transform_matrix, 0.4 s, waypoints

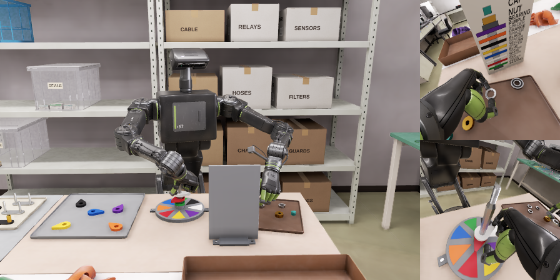R 471 -109 88, -34 -17 -92, -47 88 1, 30, tips 15 15 108, 16 78 107, 6 43 70, -10 42 61, -22 40 55. L 610 154 70, -9 -37 -93, -97 24 0, 13, tips 17 -27 107, 18 -65 108, 6 -45 63, -10 -43 56, -22 -42 51. Base. Camera 1701 -311 642, -93 24 -26, 25 97 0
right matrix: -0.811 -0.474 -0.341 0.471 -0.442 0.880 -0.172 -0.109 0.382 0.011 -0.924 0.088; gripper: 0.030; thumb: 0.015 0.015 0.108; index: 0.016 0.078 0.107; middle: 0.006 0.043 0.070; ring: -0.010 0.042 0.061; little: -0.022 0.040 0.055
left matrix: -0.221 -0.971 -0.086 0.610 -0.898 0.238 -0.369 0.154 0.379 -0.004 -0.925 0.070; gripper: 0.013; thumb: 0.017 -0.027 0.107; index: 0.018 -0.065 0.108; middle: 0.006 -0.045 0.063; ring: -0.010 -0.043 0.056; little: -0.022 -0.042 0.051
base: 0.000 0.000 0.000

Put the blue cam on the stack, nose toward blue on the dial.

right matrix: -0.924 -0.054 -0.379 0.483 -0.053 0.999 -0.012 -0.134 0.379 0.009 -0.926 0.085; gripper: 0.031; middle: 0.006 0.044 0.073; ring: -0.010 0.042 0.065; little: -0.021 0.038 0.058
left matrix: -0.257 -0.961 -0.098 0.580 -0.889 0.275 -0.365 0.103 0.378 -0.007 -0.926 0.108; gripper: 0.000; thumb: 0.017 -0.034 0.104; index: 0.019 -0.056 0.104; ring: -0.010 -0.043 0.055; little: -0.021 -0.041 0.051
